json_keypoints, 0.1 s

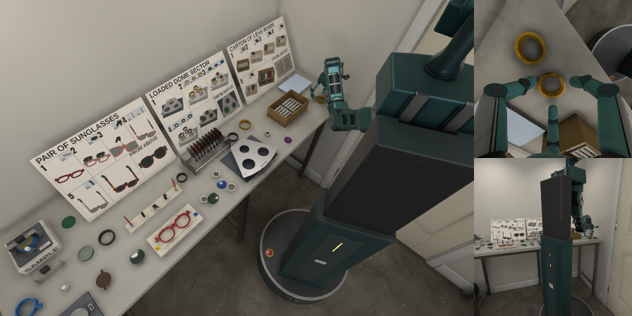R 594 152 35, 0 0 -100, -99 17 0, 63, tips 0 -40 153, 34 20 152, -34 20 152. Base. Camera -548 277 965, 55 16 -82, 30 -95 2
{"arm": {"points": [594.4, 151.8, 155.4, 635.2, 145.4, 35.4, 553.5, 159.3, 35.4], "thumb": [0.0, -39.7, 152.6], "index": [34.4, 19.9, 152.4], "middle": [-34.4, 19.9, 152.4]}, "base": [0.0, 0.0, 0.000]}

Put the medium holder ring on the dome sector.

{"arm": {"points": [594.5, 150.9, 139.3, 634.4, 144.7, 19.4, 555.1, 158.2, 19.3], "thumb": [0.0, -37.7, 152.1], "index": [34.0, 19.2, 152.4], "middle": [-34.0, 19.2, 152.4]}, "base": [0.2, 0.0, 0.000]}
